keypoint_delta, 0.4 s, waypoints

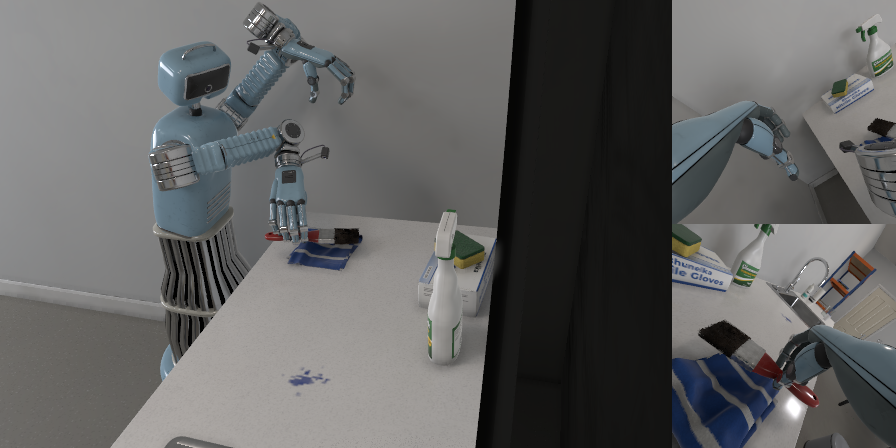R -142 685 1194, 0 100 -1, 3 -1 -100, 18, tips 16 72 128, 25 109 128, 7 105 127, -11 105 122, -28 105 106. L -59 435 1431, 0 100 0, -95 0 31, 60, tips 16 -51 128, 25 -128 127, 7 -127 127, -11 -128 123, -27 -131 106. Camera 758, -4 49 87, 100 8 0

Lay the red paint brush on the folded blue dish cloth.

R496523499501500485500500514t501509497i499493499m500497499r500499500l500500500 L500500501504499498496499500t500500500i500500500m500500500r500500500l500500500
